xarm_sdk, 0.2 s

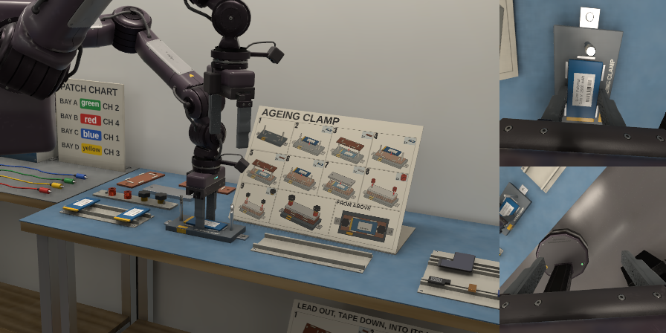R 413 -238 295, 0 0 -100, 0 -100 0, 110. L 483 25 28, 0 0 -100, -77 -64 0, 43. Base. Camera -67 -1270 549, 44 86 -27, 89 -45 4
right.set_servo_cartesian([412.7, -237.9, 295.0, -179.9, 0.1, 0.0])
right.set_gripper_position(850)
left.set_servo_cartesian([482.7, 25.0, 27.9, 179.9, 0.2, -49.9])
left.set_gripper_position(334)
base.move(0.0, 0.0, 0.0)

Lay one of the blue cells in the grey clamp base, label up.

right.set_servo_cartesian([412.8, -237.8, 295.1, -180.0, 0.0, 0.0])
left.set_servo_cartesian([482.7, 24.8, 32.1, 179.9, 0.1, -49.9])
left.set_gripper_position(295)
base.move(-0.3, 0.0, 0.0)
